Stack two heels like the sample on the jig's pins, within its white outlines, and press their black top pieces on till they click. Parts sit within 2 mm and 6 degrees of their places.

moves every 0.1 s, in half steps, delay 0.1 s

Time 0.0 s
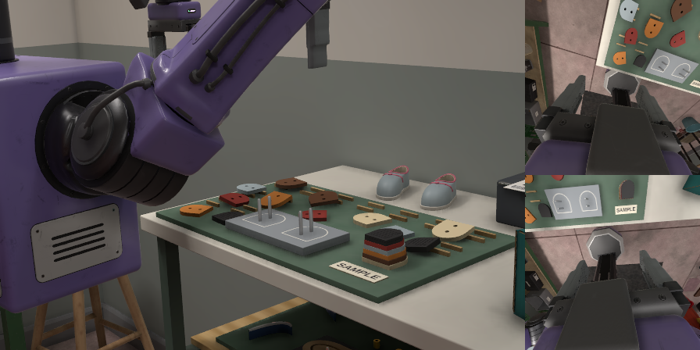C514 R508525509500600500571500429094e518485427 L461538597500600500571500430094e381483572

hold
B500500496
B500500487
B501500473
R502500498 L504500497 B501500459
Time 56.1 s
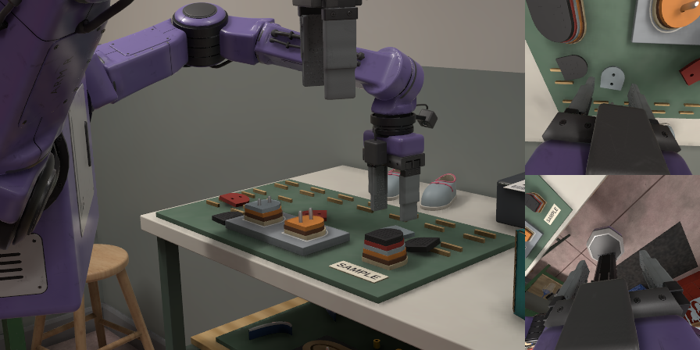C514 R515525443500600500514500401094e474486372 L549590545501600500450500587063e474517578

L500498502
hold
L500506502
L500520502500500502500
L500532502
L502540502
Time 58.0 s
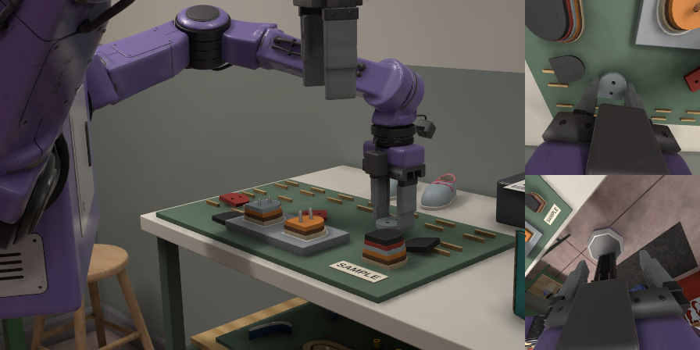C514 R516525443500600500514500401094e474486372 L549590545500600500442500582048e473515578

L469454496500420500500e475460507
L465484497500404502500e475464507
L460498496498394502500
L458500496500388500500
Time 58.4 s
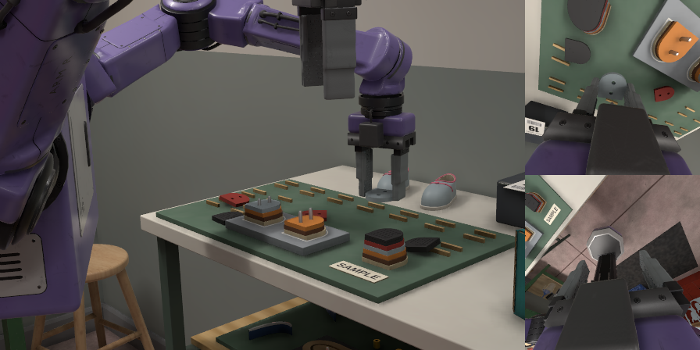C514 R515525443500600500514500401094e474485372 L543582544500600500410500543048e469508580

L456500496500386500500
L456500494500386500500e473458495
L456500494500386500500e472460493
L456500494500384502500e474460491
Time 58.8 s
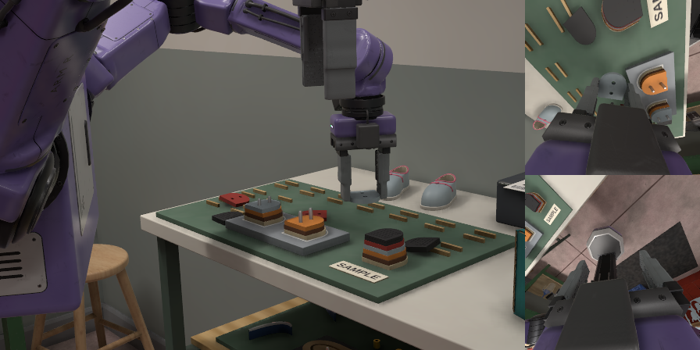C514 R515525443500600500514500401094e474486372 L536582544500600500403500474048e463500579

L456498494500384502500
L458498494498384500500
L458500494500386500500
L456500494500386500500e472452473
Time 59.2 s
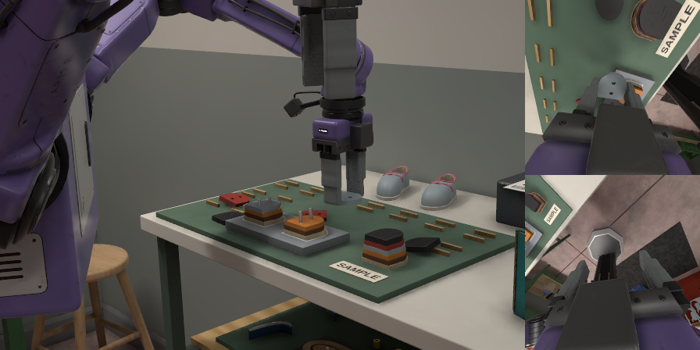C514 R516525443500600500514500401094e474485372 L528582543500600500445500417048e458491576

L456500494500386500500
L458498496500388500500
L460498496500392500500
L465498497498404500500e478460460
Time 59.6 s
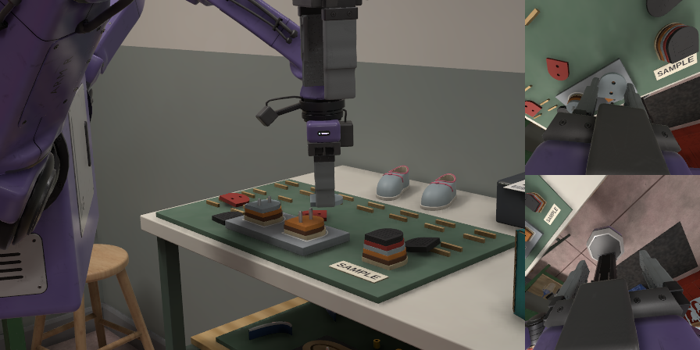C514 R515525443500600500514500401094e474485372 L520582542500600500512500401048e453482569

L471500496498420500500e481470467
L477500498500440500500e487480476
L485500499500460502500e492484479
L492500500500478500500e496492489
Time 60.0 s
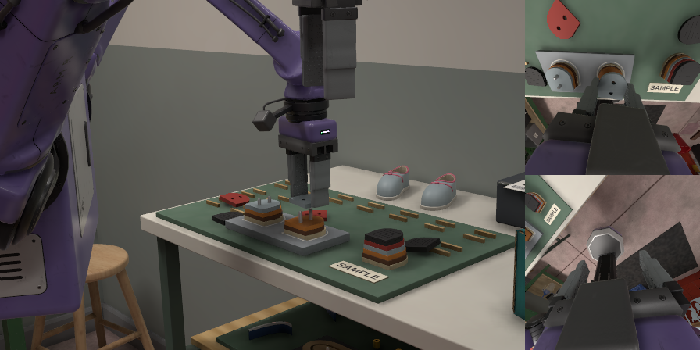C514 R515525443500600500514500401094e474486372 L515582541500600500557500418048e451477563

hold
L498500498500498500500
hold
L500500500
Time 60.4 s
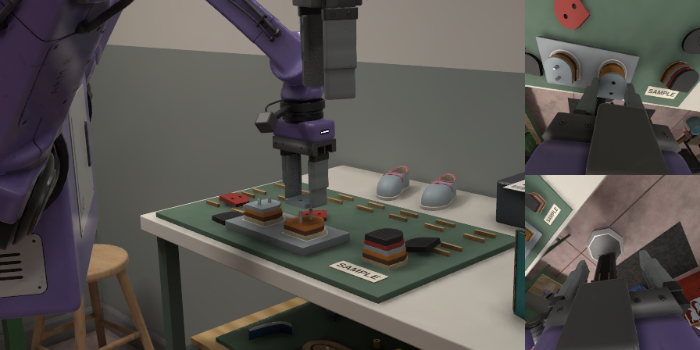C514 R515525443500600500514500401094e474486372 L514582541500600500562500422048e450477563

hold
L500504500
L498508500
L498514500
L498516500
L500518500
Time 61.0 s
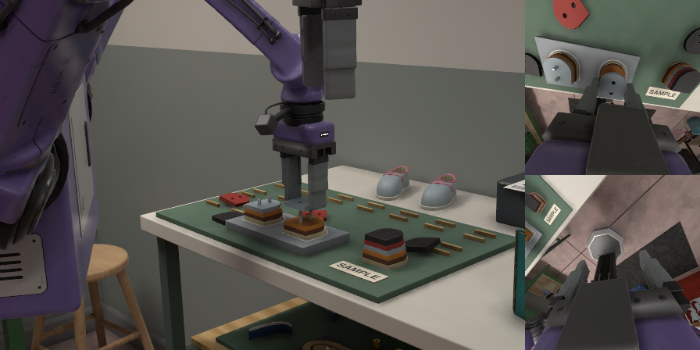C514 R515525443500600500514500401094e474486372 L514584541500600500562500422048e451478562

L500520500
L500520500
L500518500
L500514500
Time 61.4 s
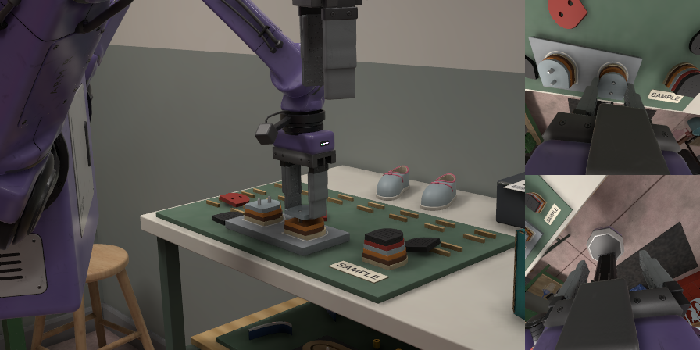C514 R515525443500600500514500401094e474486372 L514588541500600500562500422048e454478562

L500512500
L500508500500500500512
hold
hold
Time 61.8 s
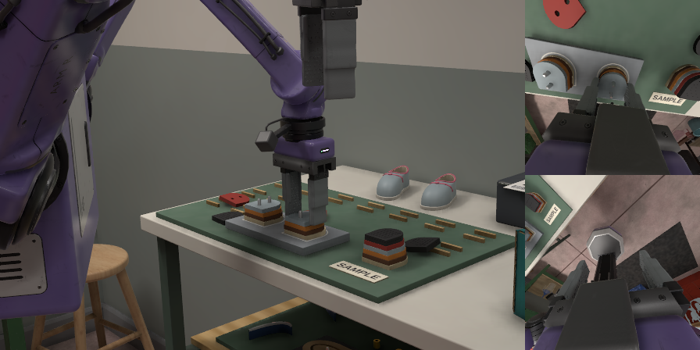C514 R515525443500600500514500401094e474486372 L514590541500600500562500422060e455479562

hold
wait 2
L500482500
L500466500
L500458500500498500500
